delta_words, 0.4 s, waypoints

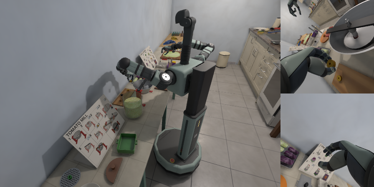R 236 528 1527, -41 87 28, -71 -50 50, 29, tips 13 18 104, 20 60 106, 6 60 105, -8 34 55. L -138 695 1235, 0 100 1, -73 0 -68, 21, tips 12 -22 104, 20 -56 105, 5 -54 105, -8 -36 46. Base. Camera 1629, -3 57 82, 100 5 0

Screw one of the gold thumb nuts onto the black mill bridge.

R up 1 near 1 tipaway 0 close 1t500500500i500500500m500500500r500500500 L right 60 up 46 near 123 ccw 17 close 15t501487497i499507498m500506498r500500500 B500500500
